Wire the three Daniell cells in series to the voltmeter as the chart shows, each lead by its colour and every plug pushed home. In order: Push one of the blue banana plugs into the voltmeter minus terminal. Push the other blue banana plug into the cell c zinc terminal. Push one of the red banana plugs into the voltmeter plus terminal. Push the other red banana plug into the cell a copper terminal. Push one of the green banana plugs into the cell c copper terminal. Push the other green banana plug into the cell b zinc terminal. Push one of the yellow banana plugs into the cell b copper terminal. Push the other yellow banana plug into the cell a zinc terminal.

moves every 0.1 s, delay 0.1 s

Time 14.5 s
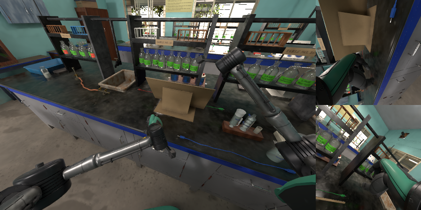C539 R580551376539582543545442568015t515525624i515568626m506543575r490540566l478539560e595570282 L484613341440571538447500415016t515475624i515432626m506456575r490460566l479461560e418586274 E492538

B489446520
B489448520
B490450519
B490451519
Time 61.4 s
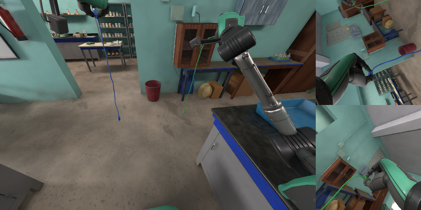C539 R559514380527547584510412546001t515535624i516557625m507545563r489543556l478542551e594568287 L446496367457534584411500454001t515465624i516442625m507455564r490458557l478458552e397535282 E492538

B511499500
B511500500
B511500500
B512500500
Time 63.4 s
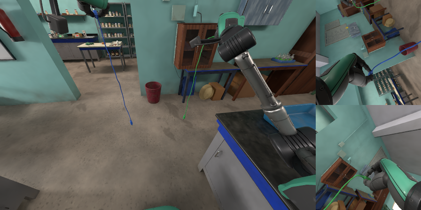C539 R559513380527547584510412546000t515536624i518558626m507545563r489543556l478542551e594568287 L446496367457534584411500454001t515465624i516442625m507455564r490458557l478458552e397535282 E492538

B501500500
B502500500
B503500500
hold
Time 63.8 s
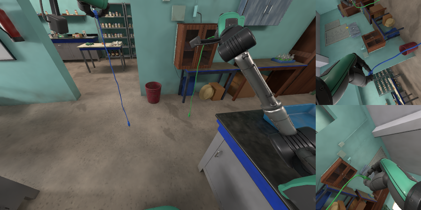C539 R559513380527547584510412546000t515536624i518558626m507545563r489543556l478542551e594568288 L446496367457534584411501454001t515465624i516442625m507455564r490458557l478458552e397535282 E492538

B503500500
B503500500
B504500500
Rt504515495i501485494 B503500500
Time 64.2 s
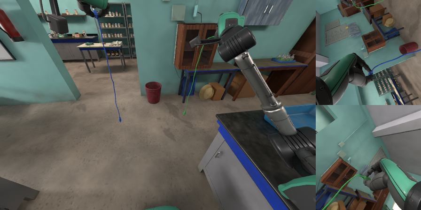C539 R559513380527547584510412546000t515536624i518558626m507545563r489543556l478542551e594568287 L446496367457534584411501454001t515465624i516442625m507455564r490458557l478458552e397535282 E492538

B504500500
B504500500
B505500500
B505500500
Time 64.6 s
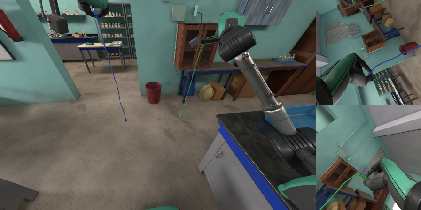C539 R559513380527547584510412546000t517536624i517557625m507545563r489543556l478542551e594568287 L446496367457534584411501454001t515465624i516442625m507455564r490458557l478458552e397535282 E492538

B505500500
B505500500
B505500500
B506499500
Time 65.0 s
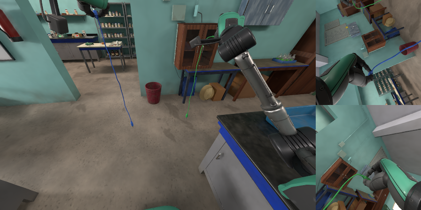C539 R559513380527547584510412546000t517536624i517557625m507545563r489543556l478542551e594568287 L446496367457534584411500454001t515465624i516442625m507455564r490458557l478458552e397535282 E492538

B506499500
B506500500
Rt501516494 B506501500
B506500500
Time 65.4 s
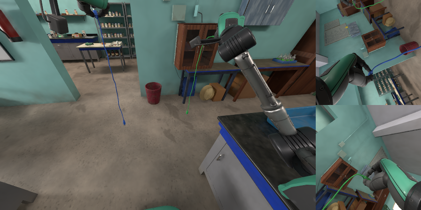C539 R559514380527547584510412546000t517536624i517557625m507545563r489543556l478542551e594568287 L446496367457534584411500454001t515465624i516442625m507455564r490458557l478458552e397535282 E492538

B506500500
B505500500
B506500500
B506499500
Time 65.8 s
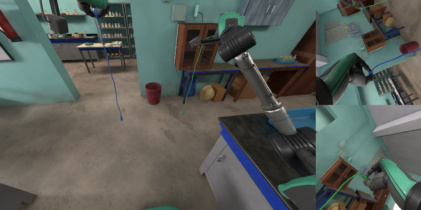C539 R559513380527547584510412546000t516536624i517557625m507545563r489543556l478542551e594568287 L446496367457534584411501454001t515465624i516442625m507455564r490458557l478458552e397535282 E492538

B506500500
B505500500
B505500500
B505500500
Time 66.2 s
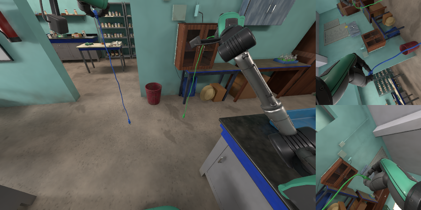C539 R559514380527547584510412546000t516536624i517558625m507545563r489543556l478542551e594568287 L446496367457534584411500454001t515465624i516442625m507455564r490458557l478458552e397535282 E492538

B505500500
B505500500
B505500500
B504500500
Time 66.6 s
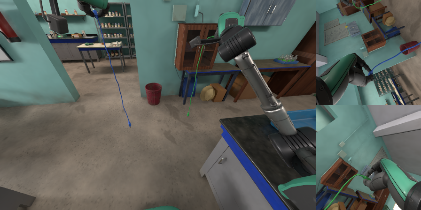C539 R559513380527547584510412546000t516536624i517558625m507545563r489543556l478542551e594568287 L446496367457534584411501454001t515465624i516442625m507455564r490458557l478458552e397535282 E492538

B504500500
B504500500
B504500500
B503500500
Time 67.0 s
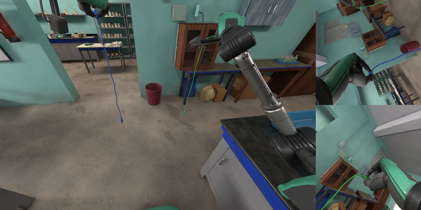C539 R559513380527547584510412546000t516536624i517558625m507545563r489543556l478542551e594568287 L446496367457534584411501454001t515465624i516442625m507455564r490458557l478458552e397535282 E492538

hold
B502500500
hold
B502500500
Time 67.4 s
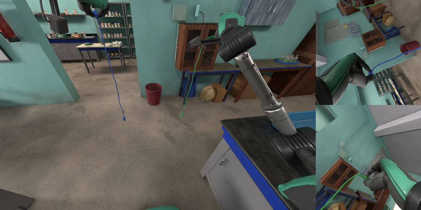C539 R559513380527547584510412546000t516536624i517558625m507545563r489543556l478542551e594568287 L446496367457534584411500454001t515465624i516442625m507455564r490458557l478458552e397535282 E492538

Rt501515495
hold
hold
B502500500
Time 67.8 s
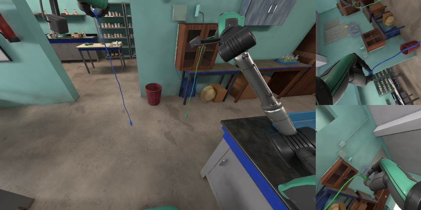C539 R559514380527547584510412546000t515536624i517557625m507545563r489543556l478542551e594568287 L446496367457534584411500454001t515465624i516442625m507455564r490458557l478458552e397535282 E492538

B505500500
B510500500
B514500500
B518500500
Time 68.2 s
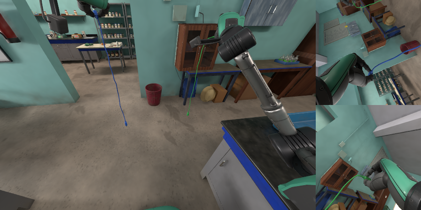C539 R559513380527547584510412546000t515536624i517557625m507545563r489543556l478542551e594568288 L446495367457534584411501454001t515465624i516442625m507455564r490458557l478458552e397535283 E492538

B522499500
B526499500
B529500500
B532500500
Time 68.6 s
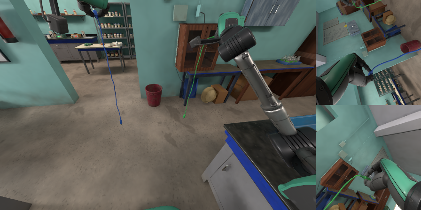C539 R559513380527547584510412546000t515536624i517557625m507545563r489543556l478542551e594568288 L446496367457534584411501454001t515465624i516442625m507455564r490458557l478458552e397535282 E492538

Rt504515495 B536500500
B538499500
B540500500
B542499500
